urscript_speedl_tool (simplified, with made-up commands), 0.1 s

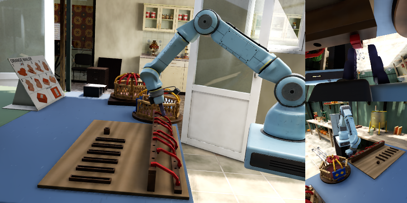R 74 313 1208, 38 93 0, 3 -1 100, 20. Base. Camera 393, 2 21 98, 100 -7 0

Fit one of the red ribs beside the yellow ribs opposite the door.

speedl(in_tool([0.014, 0.011, 0.037, 0.00, 0.00, 0.00]), a=5)
rq_move(185)
set_base([0.000, 0.000, 0.00])
